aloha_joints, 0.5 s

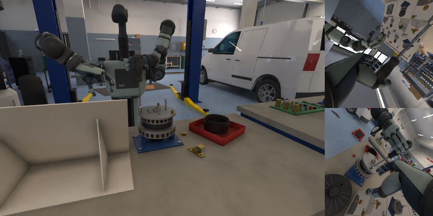R joints 135 35 43 77 8 -62 -83, 551 -140 242, 3 21 -98, 11 97 22, 53, tips 13 7 104, 20 72 105, 6 72 106, -8 34 55. L joints 158 8 23 119 -23 39 -121, 564 -6 327, 100 -1 0, 1 100 -1, 46, tips 12 -10 105, 18 -69 105, 4 -69 105, -10 -69 102. Torso joints 620. Base. Camera 1192 -116 384, -90 30 -33, 31 95 1
[2.756, 0.135, 0.409, 2.068, -0.404, 0.686, -2.110, 0.57, 0.012, -0.010, 0.105, 0.018, -0.069, 0.105, 0.004, -0.069, 0.105, -0.010, -0.069, 0.102, 2.353, 0.609, 0.746, 1.336, 0.147, -1.084, -1.454, 0.66, 0.013, 0.007, 0.104, 0.020, 0.072, 0.105, 0.006, 0.072, 0.106, -0.008, 0.034, 0.055, 0.620, 0.000, 0.000, 0.000]

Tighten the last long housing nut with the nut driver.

[2.757, 0.134, 0.409, 2.067, -0.402, 0.685, -2.107, 0.44, 0.012, -0.015, 0.105, 0.018, -0.063, 0.105, 0.004, -0.064, 0.105, -0.010, -0.063, 0.102, 2.353, 0.610, 0.746, 1.336, 0.147, -1.083, -1.454, 0.66, 0.013, 0.007, 0.104, 0.020, 0.073, 0.105, 0.005, 0.072, 0.105, -0.009, 0.034, 0.055, 0.620, 0.000, 0.000, 0.000]
